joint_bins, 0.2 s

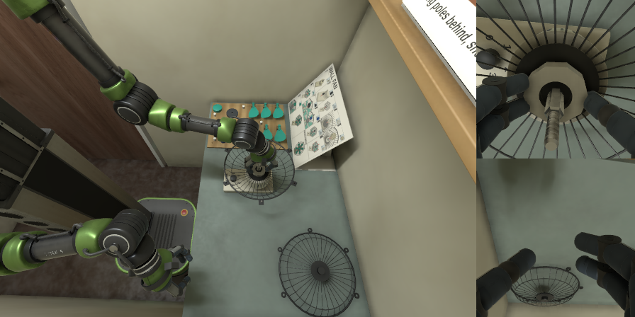R joints -10 -27 125 -40 -79 -83, 375 -240 207, 34 7 -94, -21 98 -1, 34, tips 0 -26 146, 12 25 146, -12 25 147. L joints -12 13 76 -10 -53 -164, 595 123 134, -5 1 -100, 100 0 -5, 44, tips 0 32 144, 12 -30 147, -12 -29 146. Torso joints 817. Base. Camera 521 -272 877, -1 51 -86, 100 3 0

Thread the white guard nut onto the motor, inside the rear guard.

128 128 128 128 128 128 69 128 128 128 128 128 128 128 128 128 125 128 128 110 124 158 93 128 139 130 128 120 130 128 121 130 128 128 128 128
